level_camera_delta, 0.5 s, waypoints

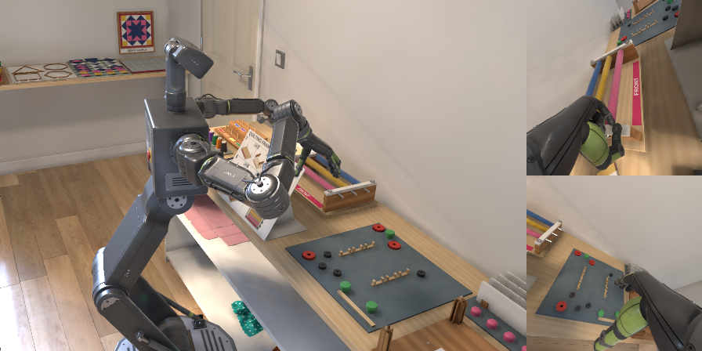R 197 685 1437, 0 100 0, 98 0 22, 96, tips 15 -12 123, 21 106 124, 4 106 125, -13 107 122, -28 104 102. L 152 939 2124, -1 100 -1, -85 0 52, 7, tips 18 -31 107, 18 -61 108, 6 -44 65, -10 -42 57, -22 -41 52. Base. Camera 1857, 3 44 90, 100 -6 0

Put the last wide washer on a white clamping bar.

R500500500t500500500 L503510500500500500493t499496497i502507497m500500500r500501500l501500500 B500500500
